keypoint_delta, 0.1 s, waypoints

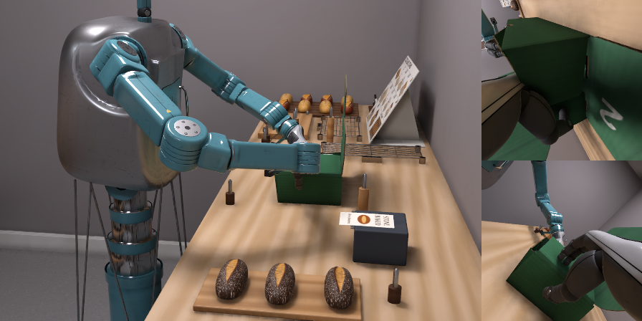R 151 505 1603, 7 81 58, 5 -58 81, 56, tips 16 10 124, 21 82 125, 4 81 124. L 251 550 1843, 86 50 -7, 12 -7 99, 0, tips 19 -36 106, 19 -50 107, 6 -46 63. Base. Camera 593, 0 28 96, 100 0 0

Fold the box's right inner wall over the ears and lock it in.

R497499539506510463513522481t500500500i500503500m499503501 L499508501505493503504493494t501484491i503512491m500500501 B500500500
